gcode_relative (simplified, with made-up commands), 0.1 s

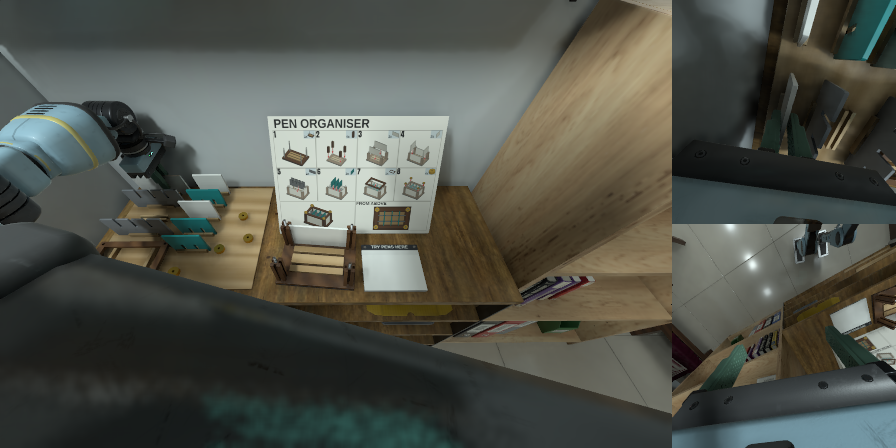R 290 -321 359, 0 0 -100, 0 100 0, 110. L 505 644 61, 5 2 -100, -96 -27 -6, 11. Base. Head 15 53. Camera 140 19 543, 58 15 -80, 26 -97 0

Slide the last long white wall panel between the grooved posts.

T2 G91 G1 X0.5 Y0.3 Z1.0 A0.0 B-0.1 C-0.2 S0.2
